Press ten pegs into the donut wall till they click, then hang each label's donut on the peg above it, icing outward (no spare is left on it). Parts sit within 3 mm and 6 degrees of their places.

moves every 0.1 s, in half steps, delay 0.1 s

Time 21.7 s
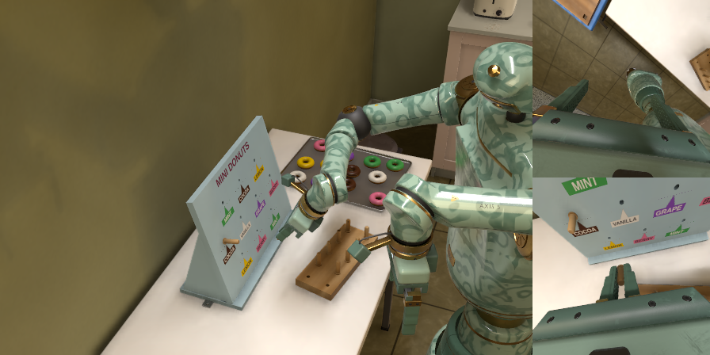C537 R500779561442578523537501593010e550735619 L551717443500600500498500600110e621656425

R465452504515502535500
R462452503515500537500
R460452504515500537500
R457454507515500535500
R454454508515500535500
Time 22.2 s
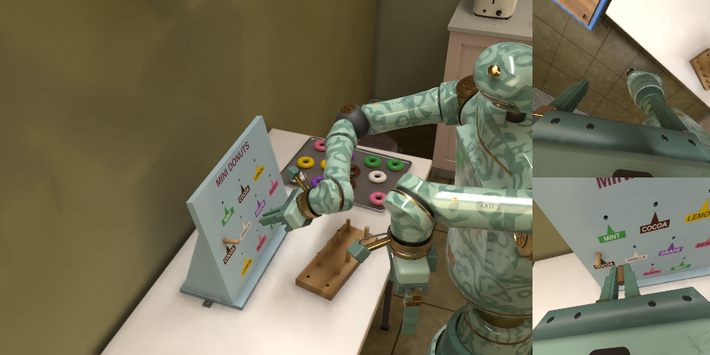C537 R489766563420551532538500593010e549732616 L551717443500600500498500600110e621656425

R446454510515500537500
R441460514514500533500
R446476516510500524500e493476494
R459490515505500513500
R476498510
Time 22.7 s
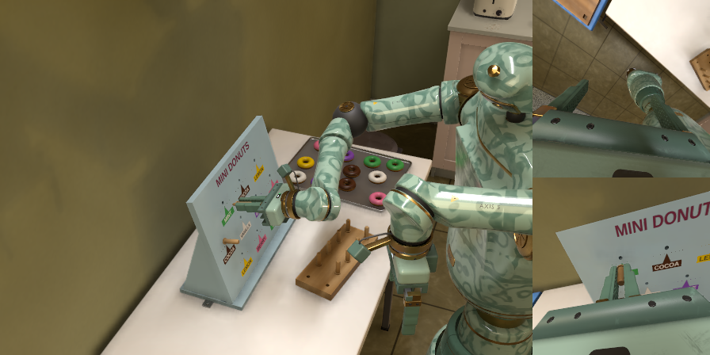C537 R474758566411526537538500592010e547728613 L551717443500600500498500600110e621656425

hold
hold
hold
hold
R493500503
R485502506
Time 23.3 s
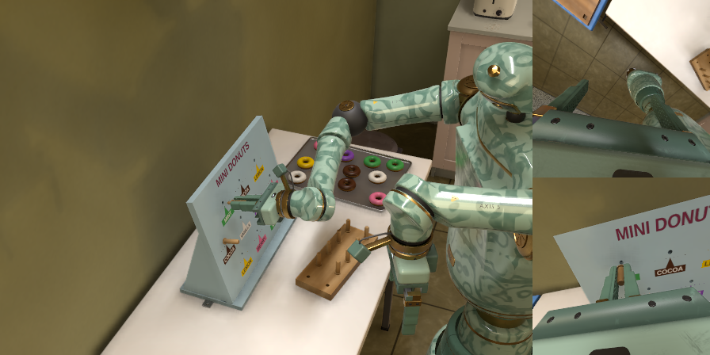C537 R473759566411526537538500593010e547727613 L551717443500600500498500600110e621656425

R483504507
R486504508
R486502508
R487502505
R490502506
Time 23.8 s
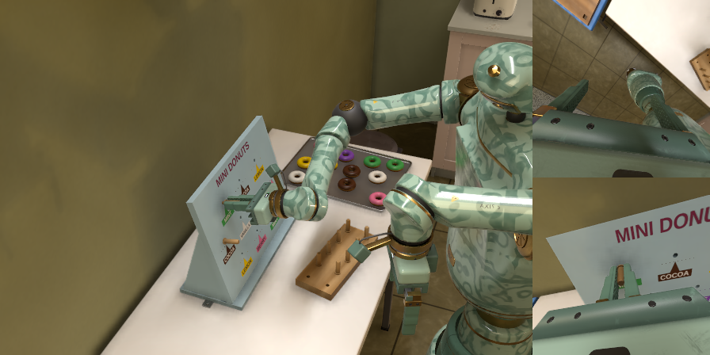C537 R469760568411526537538500592010e547727612 L552717443500600500498500600110e621656425

R487502505
R483504507
R482504508
R484504509498498501500
hold
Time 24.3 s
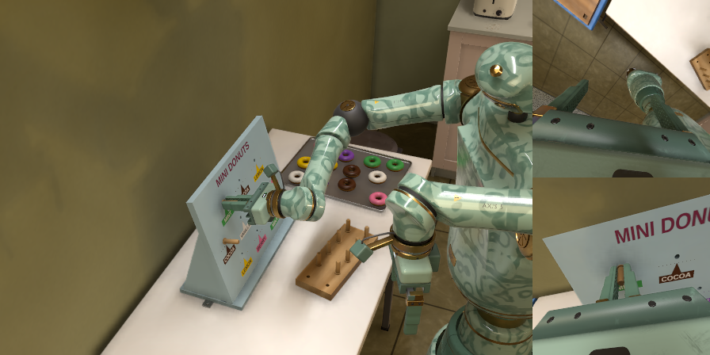C537 R468760569411526536538500593010e547727612 L552717443500600500498500600110e621656425

hold
R489502505
hold
R494500502
R498500501500500500517
hold
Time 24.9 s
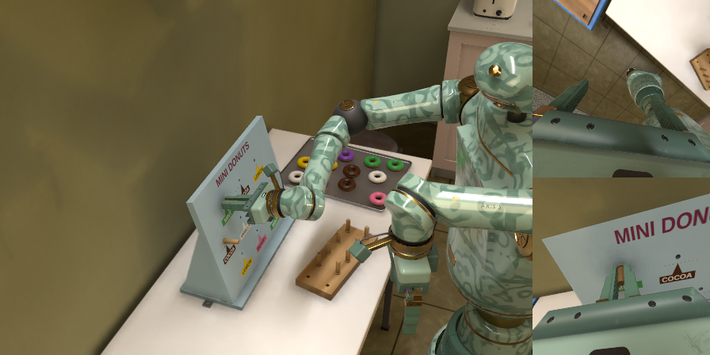C537 R468760569411526536538501593010e547727613 L551717443500600500498500600110e621656425

hold
R502498499
R506496500e498492501
R519494494499500498500
R538492486498500496500
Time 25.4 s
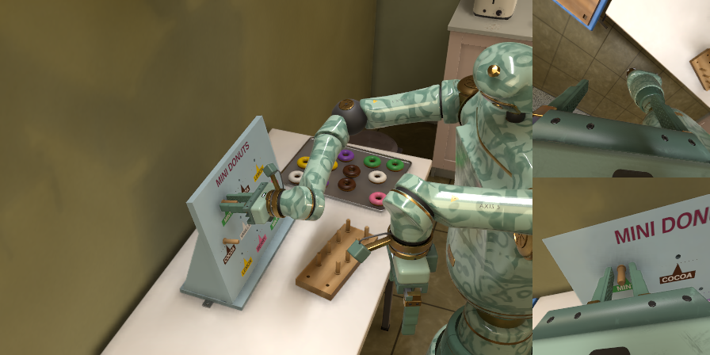C537 R469760568411527536538501593027e546726613 L551717443500600500498500600110e621656425

R566498477495500489500
R588508472492500482500e506524510
R590536482491500473500e510532513
R579564497488500466500e514538518
R568584506485500463500e518538523
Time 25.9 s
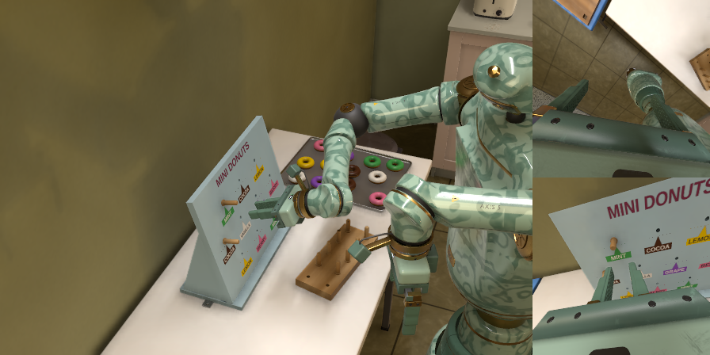C537 R489766564418546533537500593027e549733617 L551717443500600500498500600110e621656425

R563588511485502463500e519534525
R560582510485502465500e516528524
R560570508485500465500
R558556504485500463500
R557544502485500463500
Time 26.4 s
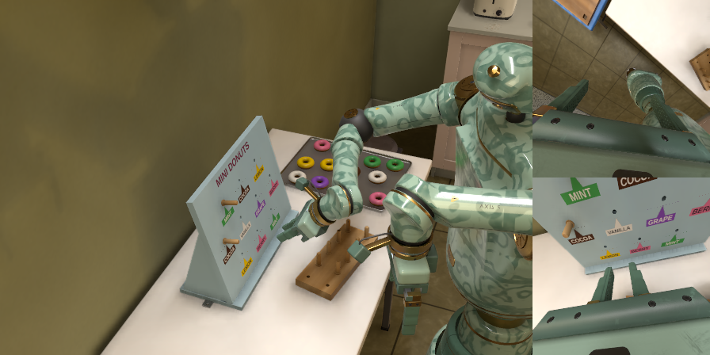C537 R506786566438575525538501593027e553740624 L551717443500600500498500600110e621656425

R560538499485500463500
R560530499487500464500
R560520494485500463500
R560514494485500463500
R562512494485500465500
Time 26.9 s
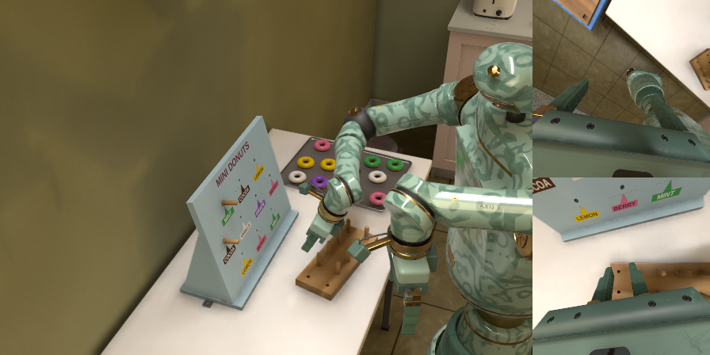C537 R522793565467594513537501593027e556742629 L551717443500600500498500600110e621656425

R562516494485500465500
R560520492485500465500
R557524491487500464500
R542528496491500473500
R525530498494500485500
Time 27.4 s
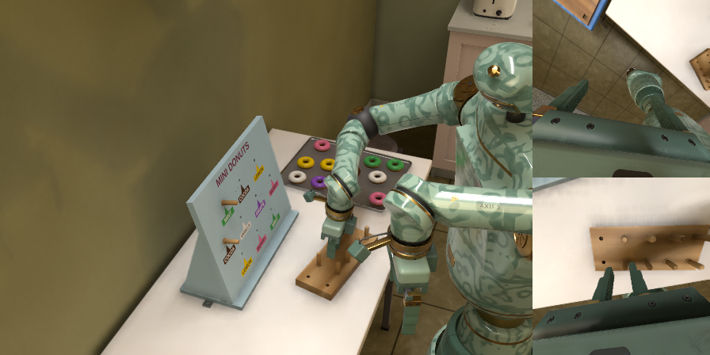C537 R537799563497600501537500593027e559745632 L551717443500600500498500600110e621656425

R513520499
R504508500499500498500
hold
R500498500
hold
hold
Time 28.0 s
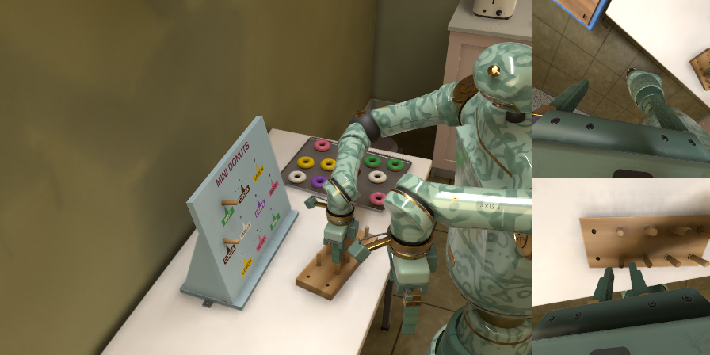C537 R538802563500600500537500593027e560747633 L551717443500600500498500600110e621656425

hold
R500498500
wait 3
R502510499
R502524499
R502542499
R503554501
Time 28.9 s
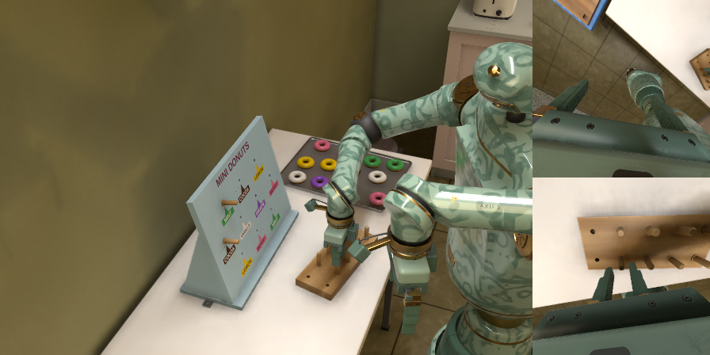C537 R539807563500600500537500593027e561749632 L551717443500600500498500600110e621656425

R503546501
R501532502
R500516500
R500504500
hold
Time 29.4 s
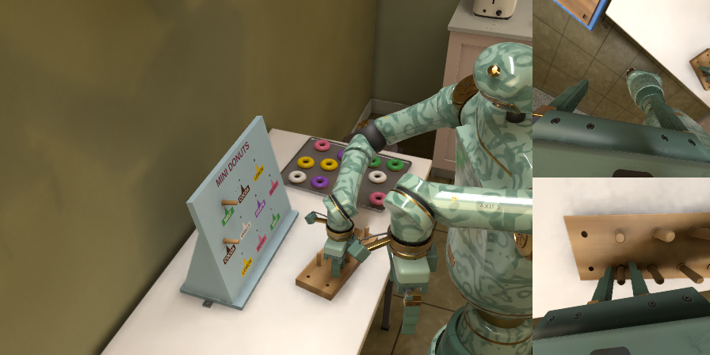C537 R539815563500600500537500593027e564753631 L551717443500600500498500600110e621656425

R500498500500500500472
hold
hold
hold
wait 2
R502480499
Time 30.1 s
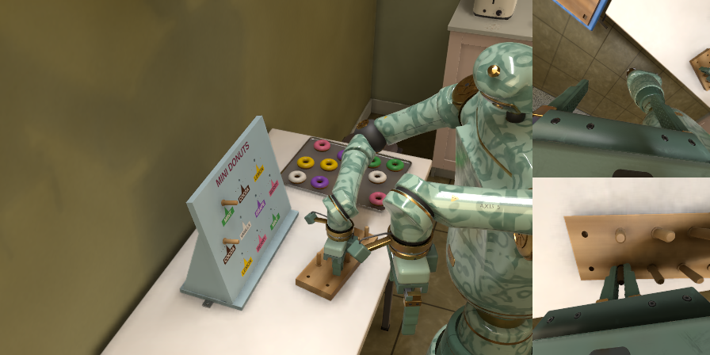C537 R539815563500600500537500593010e564753631 L551717443500600500498500600110e621656425

R498462501501500502500
R482450499505500513500
R466448497510500524500
R457458496513500531500
R455474495515500535500
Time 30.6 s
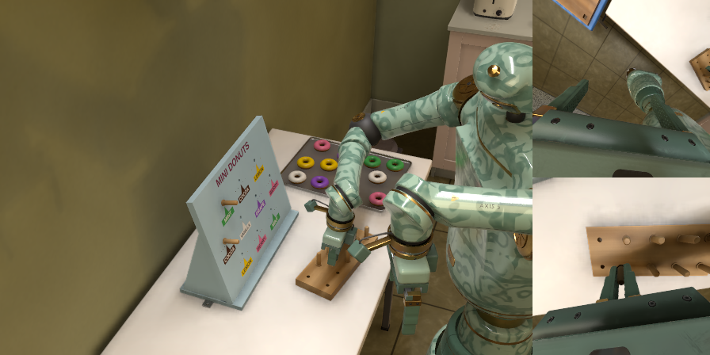C537 R532803563484599506537500593010e559747630 L551717443500600500498500600110e621656425

R453482496515500537500
R454486498515500537500
R453490496515500537500
R453492496515500535500
R453490496515500535500
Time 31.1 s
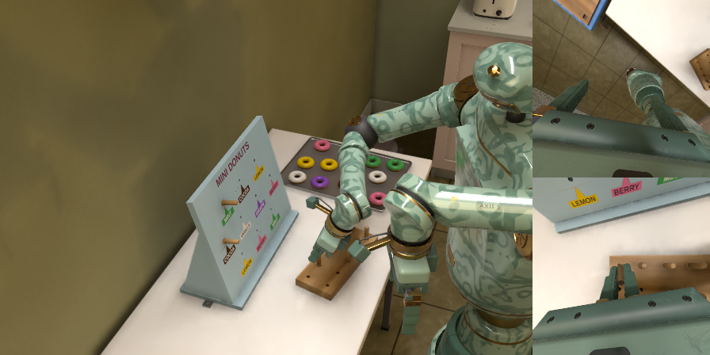C537 R519800561453586519538500593010e556746622 L551717443500600500498500600110e621656425

R455490497515500537500
R455492497515500537500
R455494495515500535500
R453492496513500536500
R452492498514500538500
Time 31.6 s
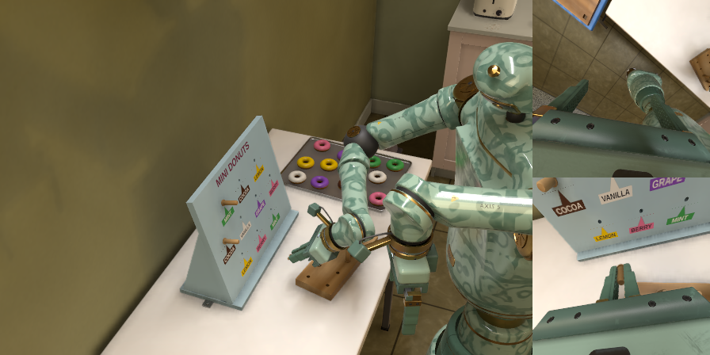C537 R506798560428563530538500592010e555749614 L551717443500600500498500600110e621656425

R448492500515500537500
R444494500515498535500
R436496503514498533500e501508467
R432500509513500531500e501506465
R440504512510500524500
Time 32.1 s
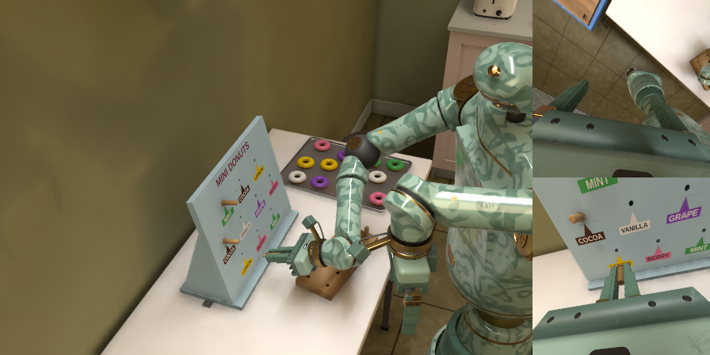C537 R490797560412532536538500592010e555750605 L551717443500600500498500600110e621656425

R455504512505498513500
R475502508
hold
hold
hold
hold
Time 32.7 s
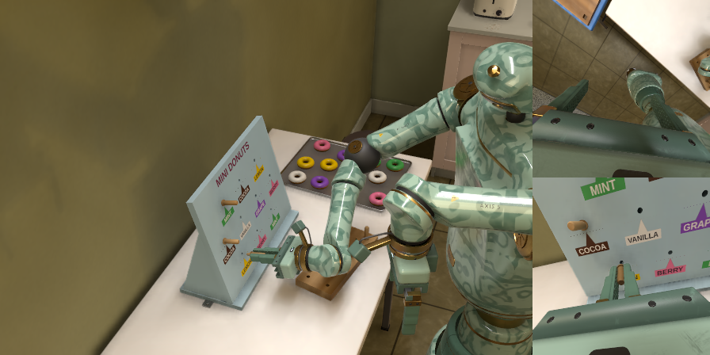C537 R484798562410526536537500593010e554749603 L551717443500600500498500600110e621656425

hold
R501500502
R503502501
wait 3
R493500503
R483502507498500501500
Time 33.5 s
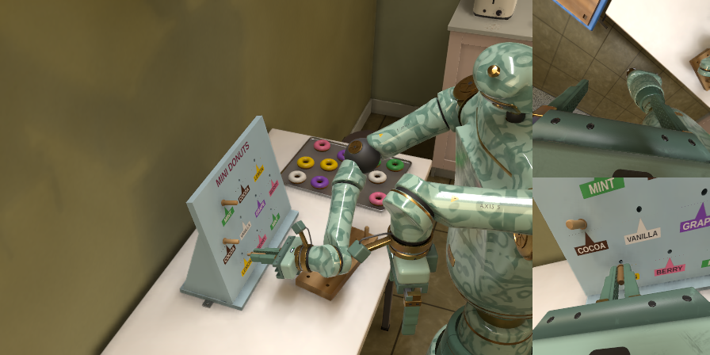C537 R484798562410526536537500593010e555749603 L551717443500600500498500600110e621656425

R482504508
R483504507
R485502506
R487502505
R487502505
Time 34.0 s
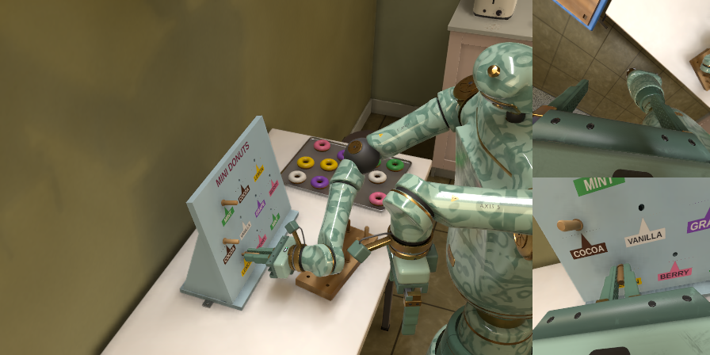C537 R480799564410526536537501593010e554749602 L552717443500600500498500600110e621656425

R487504505
R485504506
R482504508
R482504508
hold
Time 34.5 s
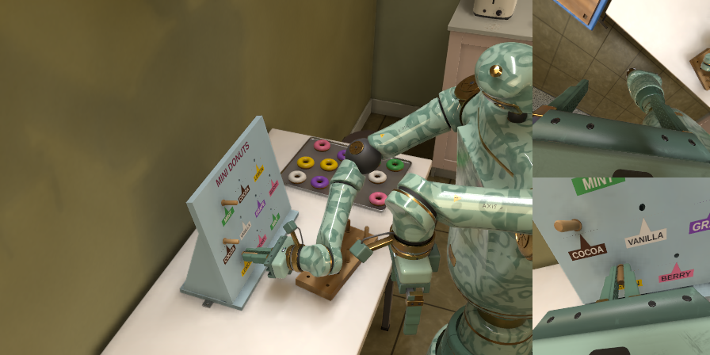C537 R479800564410526536538501593010e554749601 L552716443500600500498500600110e621656425

hold
hold
R480504508e494488496
R478506509
R478506509
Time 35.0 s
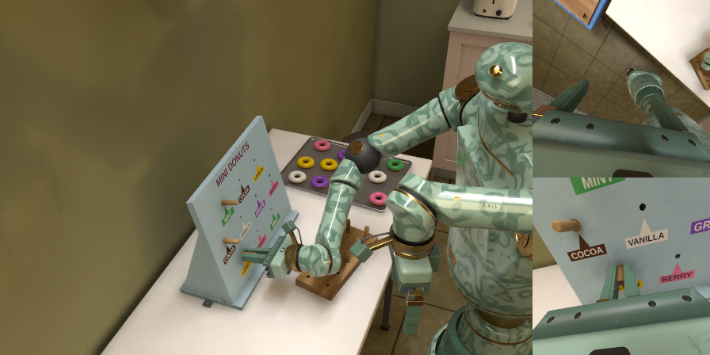C537 R478800564410526536538501593010e554748600 L552716443500600500498500600110e621656425

R482504508
hold
hold
R491502504
R496500502500500500518
R498498501
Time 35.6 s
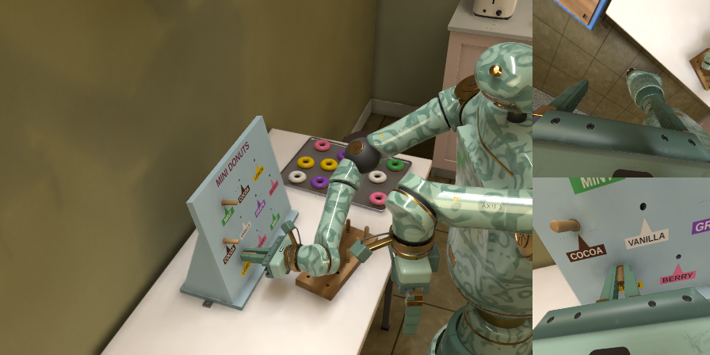C537 R477800564411526536538500593013e554748601 L551717443500600500498500600110e621656425

hold
hold
R506498500
R518496492499500498500
R535494485498500494500
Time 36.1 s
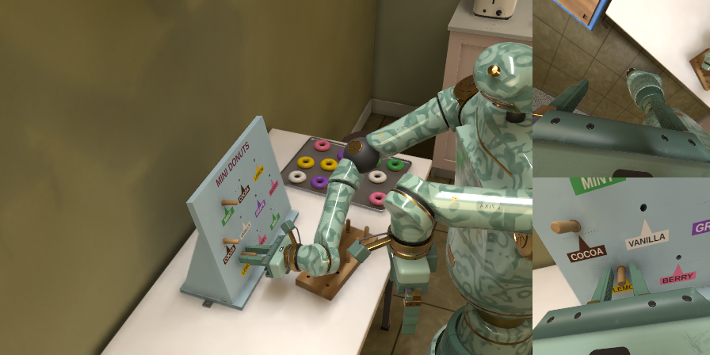C537 R479800564411526536538500593028e554748601 L551717443500600500498500600110e621656425

R561488479495500487500e503504527
R578484478492500480500e504504535
R573488489488500472500e506502541
R558496500486500467500e504500542
R549500508485500465500e504496540
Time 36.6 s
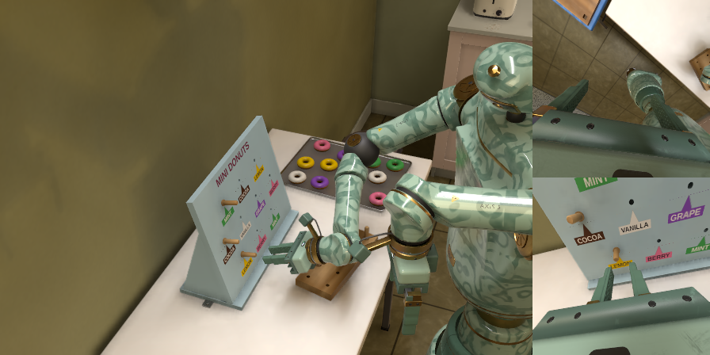C537 R496797560418548532537501593028e555749611 L551717443500600500498500600110e621656425

R543500510485500465500e503496538
R541500511485502465500e502492536
R540502514486502462500
R538500512485500463500
R538500512485500465500
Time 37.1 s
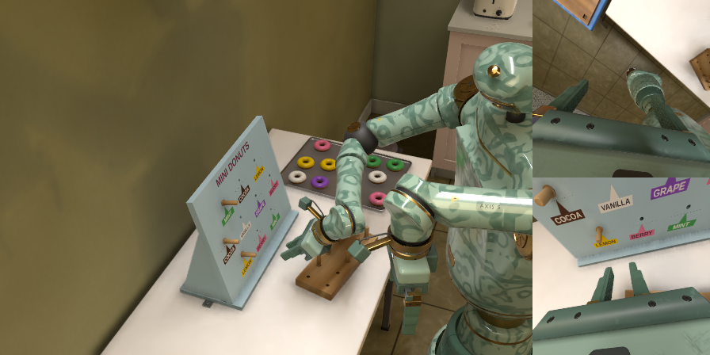C537 R507797564439575524537501593028e556747621 L551717443500600500498500600110e621656425

R536500513485500465500
R537502515485500463500
R537502515485500463500
R536500513485500465500
R538502512485502465500
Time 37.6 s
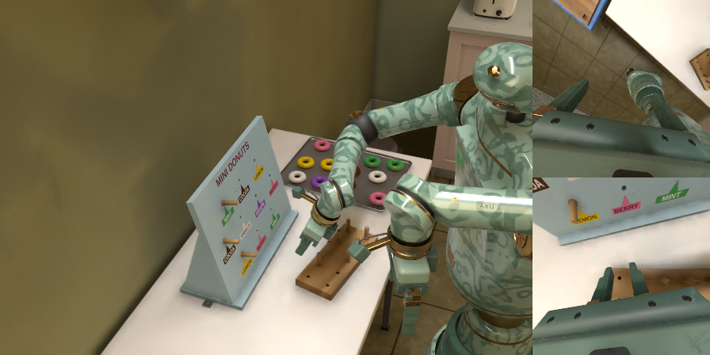C537 R517797567467594512537501593028e557744630 L551717443500600500498500600110e621656425

R538504512487502464500
R536508513487500464500
R533512512486500467500
R526520511489500474500
R518522506493500483500
